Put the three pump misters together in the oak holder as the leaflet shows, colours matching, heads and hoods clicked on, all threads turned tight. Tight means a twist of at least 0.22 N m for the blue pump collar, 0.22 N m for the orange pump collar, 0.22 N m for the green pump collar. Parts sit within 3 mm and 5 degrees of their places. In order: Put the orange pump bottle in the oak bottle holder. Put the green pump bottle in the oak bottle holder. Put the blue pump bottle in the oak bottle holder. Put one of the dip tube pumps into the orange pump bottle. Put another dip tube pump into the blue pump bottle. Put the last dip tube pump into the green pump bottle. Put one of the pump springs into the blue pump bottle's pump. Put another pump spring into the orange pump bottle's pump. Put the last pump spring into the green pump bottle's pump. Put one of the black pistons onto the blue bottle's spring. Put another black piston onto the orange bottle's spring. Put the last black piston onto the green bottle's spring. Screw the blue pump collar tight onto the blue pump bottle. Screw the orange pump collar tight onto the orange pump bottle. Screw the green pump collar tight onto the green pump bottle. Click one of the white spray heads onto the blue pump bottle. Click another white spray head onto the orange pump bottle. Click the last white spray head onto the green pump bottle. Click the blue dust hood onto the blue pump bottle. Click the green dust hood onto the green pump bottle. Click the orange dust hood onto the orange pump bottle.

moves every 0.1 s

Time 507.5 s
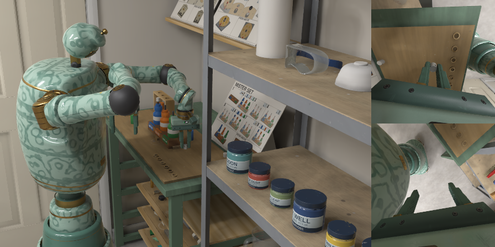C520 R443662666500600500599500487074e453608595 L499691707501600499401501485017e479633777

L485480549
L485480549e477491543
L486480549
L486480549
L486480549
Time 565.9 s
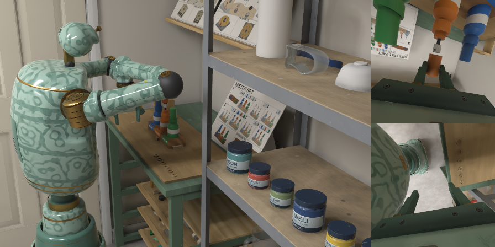C520 R443662694500600500593500537074e486608637 L477663787570528565432500573029e408634816

L500516500
L500513500
L499509500
L499505499
hold
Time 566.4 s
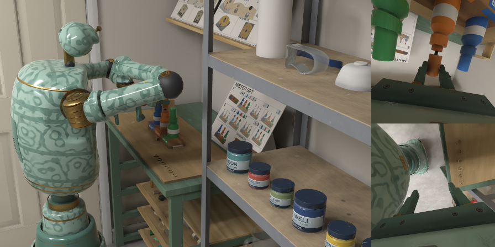C520 R443662694500600500593500537074e486608637 L477669787571528565432500574029e408638816

hold
hold
L500500500
L500502500501499500500
L500503500
L500503500
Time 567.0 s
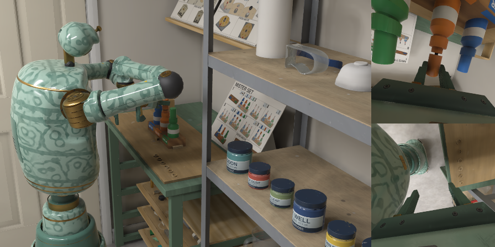C520 R443662694500600500593500537074e486608637 L477670787570528566432500573029e409639815

L499502500
L499502500
hold
L500502500
L500502499e502497500
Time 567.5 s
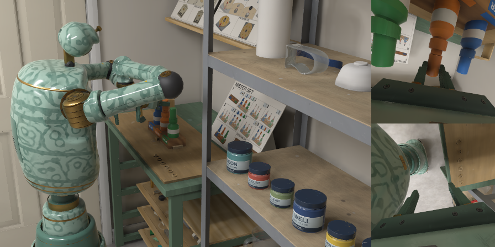C520 R443662694500600500593500537074e486608637 L477671787570527566432500573029e409639815

L499503499
L500500500e498502501
hold
hold
L499500500
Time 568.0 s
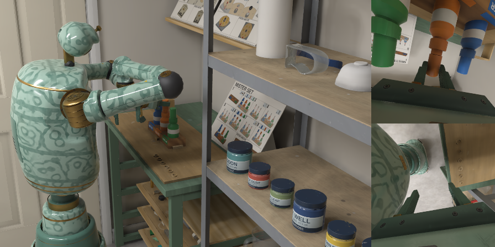C520 R443662694500600500593500537074e486608637 L477671787570528566432500573029e409639815

hold
hold
L499499500
L499498500
hold
L499498499
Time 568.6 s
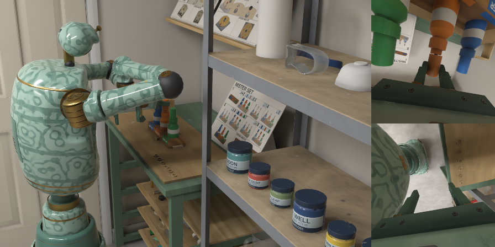C520 R443662694500600500593500537074e486607637 L477671788570528566432500573029e409639815

hold
L500500499
L500501500
L500501500
L499501500
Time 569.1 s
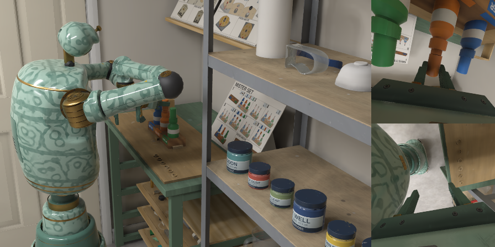C520 R443662694500600500593500537074e486607637 L477671787570528566432500573029e409639815

L499502500
L500502500
L500502500
L499503499
L500500500
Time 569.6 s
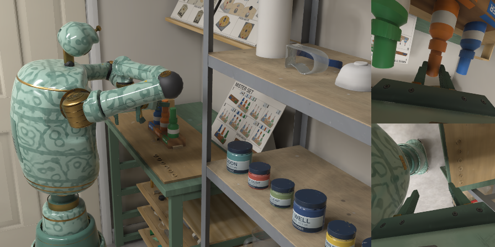C520 R443662694500600500593500537074e486607637 L477672787570527566432500573029e409640815

hold
hold
L499500500
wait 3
L500501500
L500503500
L499505500
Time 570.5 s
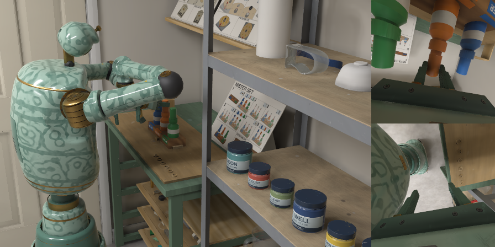C520 R443662694500600500593500537074e486607637 L477672787570527566432500573029e409640815

L499507500
L500509500
L500512500
L500514501
L501501501500500501500
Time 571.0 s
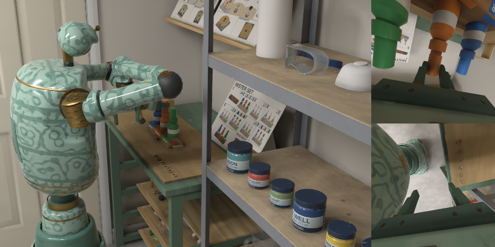C520 R442662693500600500593500537074e486608637 L477672787571524566432501573029e409641815

L500501501499500503500
hold
hold
hold
hold
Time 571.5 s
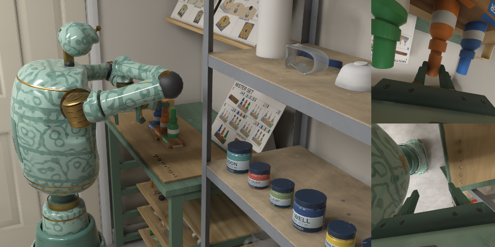C520 R443662694500600500593500537074e486607637 L477672787570526566432500573029e409641815

hold
hold
hold
L500500500499500501500
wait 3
L500500499
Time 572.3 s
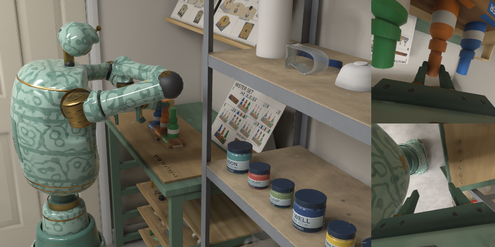C520 R443662694500600500593500537074e486607637 L477672787570528566432500573029e409640815

hold
L500501500
L499502500
L499503500
L500505500
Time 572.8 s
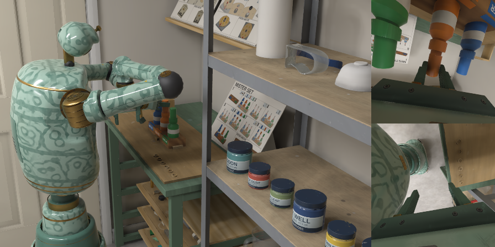C520 R443662694500600500593500537074e486607637 L477672787570527566432500573029e409641815

L500506500
L499500500
hold
hold
L500500500500500500500
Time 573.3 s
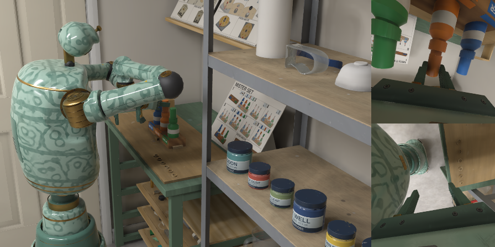C520 R443662694500600500593500537074e486608637 L477672787570527566432500573029e409640815

hold
hold
hold
L499500499
L499499499
L500499499
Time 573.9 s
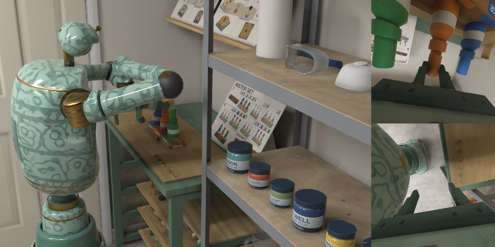C520 R443662694500600500593500537074e486607637 L477672787570528566432500573029e409641815

L501499499
hold
hold
hold
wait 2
L499499501
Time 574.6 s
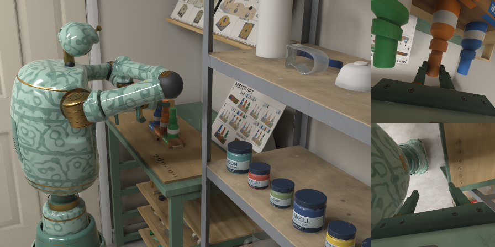C520 R443662694500600500593500537074e486607637 L477672787570528566432500573029e409641815

hold
hold
L500500499
L500501499
L500502500
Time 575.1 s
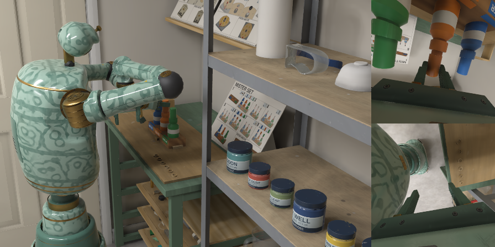C520 R443662694500600500593500537074e486607637 L477672787570527566432500573029e409641815

L499503500
L499504500
L500500500500500500500
L500500500499500501500
hold
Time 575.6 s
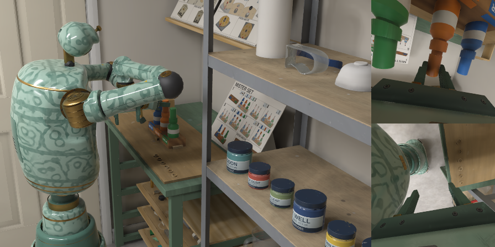C520 R443662694500600500593500537074e486608637 L478672787570527566432500573029e409641815

hold
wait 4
L499499500
L500499500
hold
L500499500500501500500
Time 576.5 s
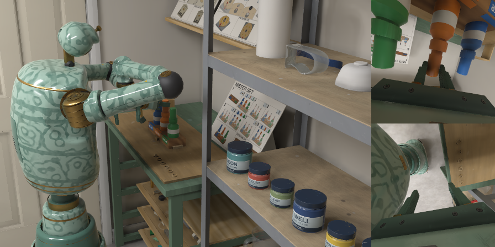C520 R443662694500600500593500537074e486607637 L478672787570528565432500573029e409641815

hold
L500500500
L500501500
L500502500
L499504499
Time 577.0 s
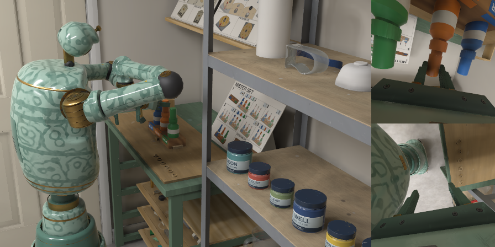C520 R443662694500600500593500537074e486607637 L477672787571527565432500574029e408640815

L500505500
L500500500
hold
hold
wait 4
L500502500
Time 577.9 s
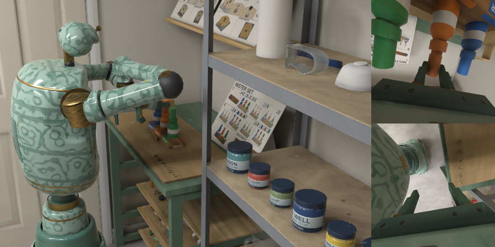C520 R443662694500600500593500537074e486607637 L477672787571527565432500574029e408640815

L500504500
L499506500
L500508500
L500510500
L500512500
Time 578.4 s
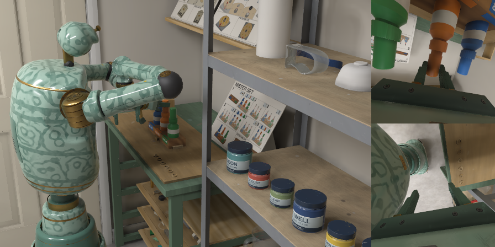C520 R442662693500600500593500537074e486607637 L477672787571525566432500574029e408641815

L500514500
L500516500
L501501501500500501500
L501500501499500501500
hold
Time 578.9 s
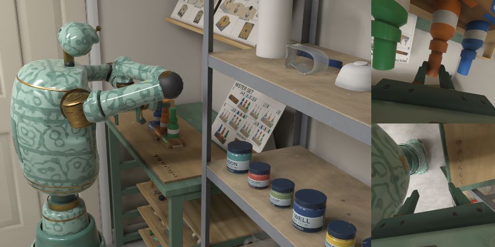C520 R443662694500600500593500537074e486608637 L478672787571525566432500573029e409642815

hold
hold
hold
hold
L500499500
L499498499502500497500
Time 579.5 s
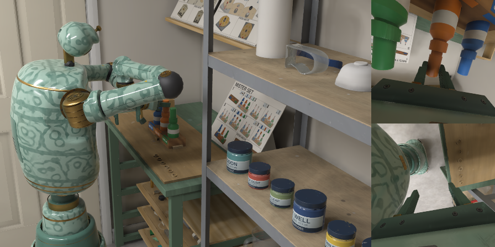C520 R443662694500600500593500537074e486607637 L478672787571524566432500573029e408642815

L499498499504500495500
L499499499504500497500
L500499500502500499500
hold
hold
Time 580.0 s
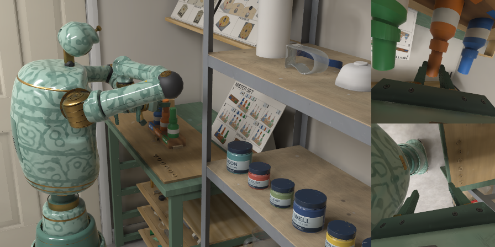C520 R443662694500600500593500537074e486607637 L478671787572519567432500573029e409644814

L498499499499500500500
L498498499498500501500
L498496500
L499495500499500501500
hold
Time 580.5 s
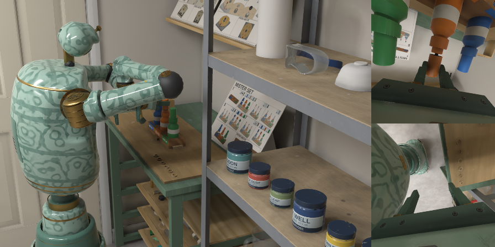C520 R443662694500600500593500537074e486607637 L477670787572521566432500573029e408643815

hold
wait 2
L499502499
L499503499
L500503500
L500502500
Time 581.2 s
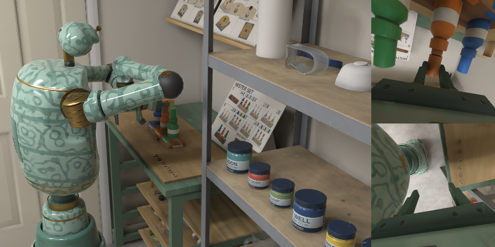C520 R443662694500600500593500537074e486607637 L477671787572521566432500573029e408643815

L500501500
L499501500
L499501500
L500502500
L500504500
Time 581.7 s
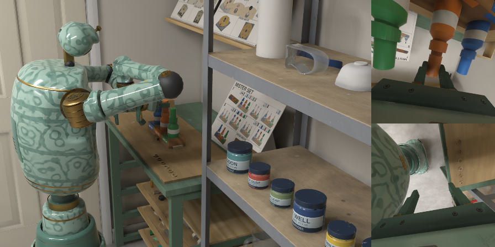C520 R443662694500600500593500537074e486607637 L477672787572521566432500573029e408644815

L499505500
L500500500
hold
hold
hold
hold
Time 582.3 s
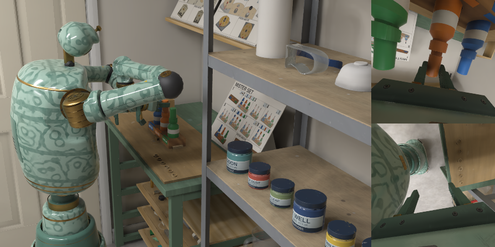C520 R443662694500600500593500537074e486608637 L477672787572521566432500573029e408644815

hold
L499499500
hold
L500499500
hold
L500499500
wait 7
L500500500
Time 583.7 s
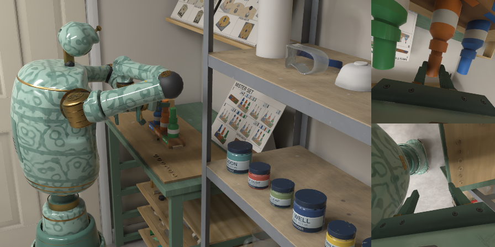C520 R443662694500600500593500537074e486607637 L477672787572521566432500573029e408644815

L500501500
L499501500
L499502500
L500503500
L500500500
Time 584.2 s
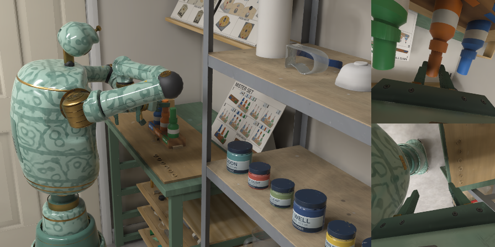C520 R443662694500600500593500537074e486607637 L477672787572521566432500573029e408644815

hold
hold
hold
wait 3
L499499500499500502500
L500499500498500503500
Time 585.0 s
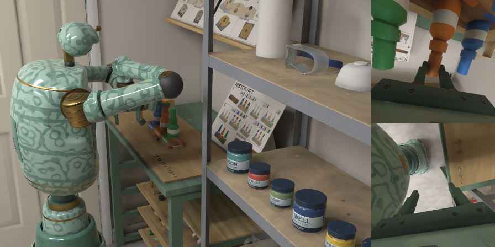C520 R443662694500600500593500537074e486607637 L477672787571523566432500573029e408643815

L500499500497500503500
L500500500497500503500
hold
hold
L499500500
L499500499
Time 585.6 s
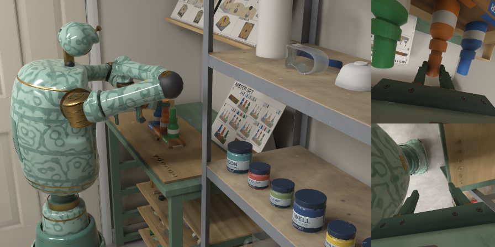C520 R443662694500600500593500537074e486607637 L477672787571528565432500573029e408642815

L499501499
hold
L499502499
L499503499500500500500
L499503500501500499500
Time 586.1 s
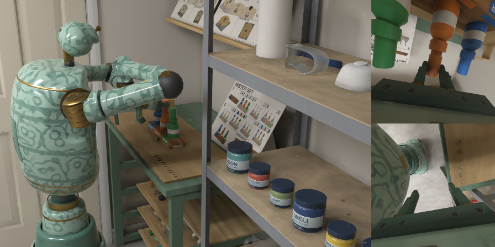C520 R443662694500600500593500537074e486607637 L477672787571526566432500573029e408642815

L500500500500500501500
L500499500
hold
hold
hold
hold
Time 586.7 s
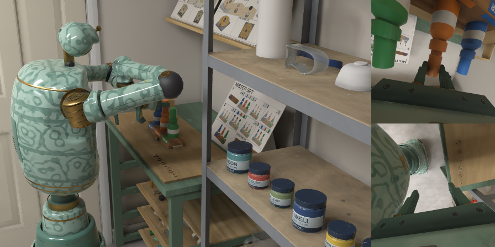C520 R443662694500600500593500537074e486607637 L477672787571527566432500573029e408642815

hold
L500500500500500500519
hold
hold
hold
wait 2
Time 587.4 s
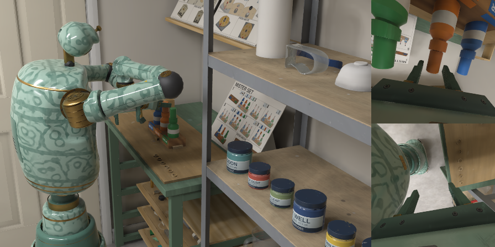C520 R443662694500600500593500537074e486607637 L477672787571527566432500573048e408642815

L499503499499500499490
L500506499499500499475
L500504500
hold
hold
L500503500500500501492
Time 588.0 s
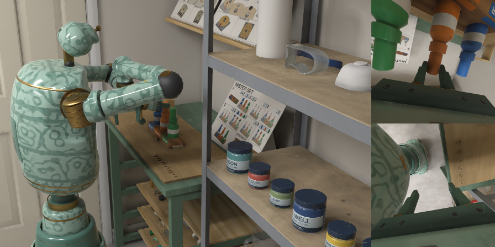C520 R443662694500600500593500537074e486608637 L477673787571526566432501573029e408643815

hold
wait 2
L500505500
L500507500
L500509500
L500510500
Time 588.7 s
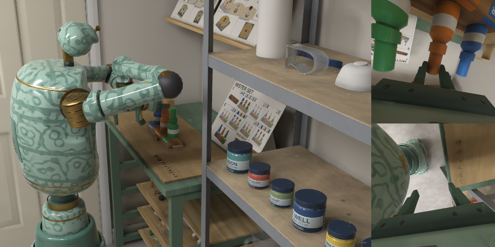C520 R442662693500600500593500537074e486607637 L477673787571525566432501573029e408644815

hold
hold
L500505501
L500501501498500502523
L501500501
L500500500
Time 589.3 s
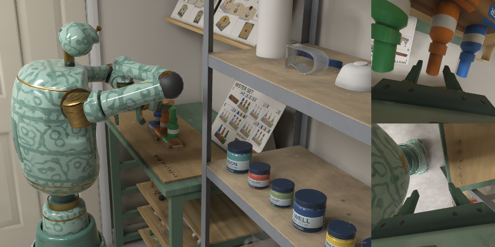C520 R443662694500600500593500537074e486608637 L478673787571527565432501573052e408643815

hold
L498498499
L495496495498500502500
L490493490496500505500
L484487486493500508500
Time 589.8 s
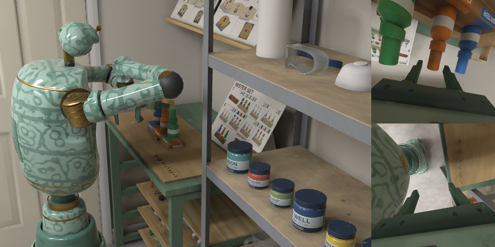C520 R443662694500600500593500537074e486607637 L474671784569534564432500573052e408644815

L480483483489500512503e503489500
L481481484486500516500e506468501
L484479486484500519500e503453503
L485478487482499520500e498456503
L486478488481499520504
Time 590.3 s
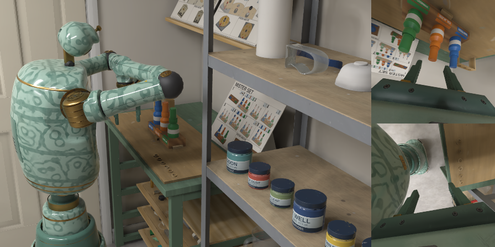C520 R443662694500600500593500537074e486607637 L465660776553570548432501574059e408627816

L487480489483500519500
L489482490486500516500
L492486493490499511500
L495491496494499507500
L498496498497500503500
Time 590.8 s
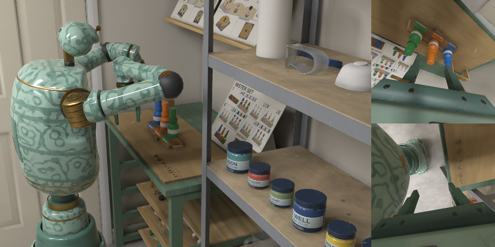C520 R443662694500600500593500537074e486607637 L461653772535588532432500573059e406618816

hold
hold
hold
hold
hold
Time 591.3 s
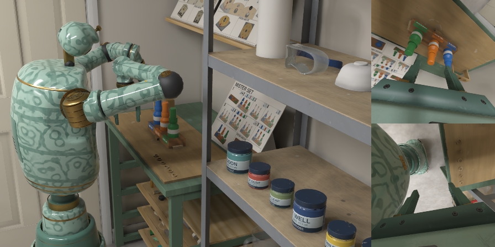C520 R443662694500600500593500537074e486607637 L461653772535588532432501573059e406618816

hold
hold
hold
hold
hold
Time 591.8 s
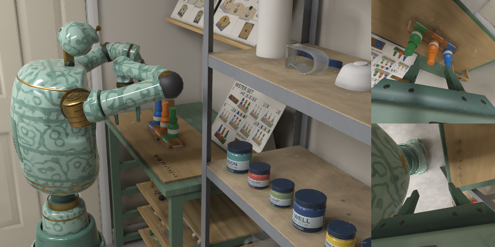C520 R443662694500600500593500537074e486607637 L461653772535588532432501573059e406618816

done
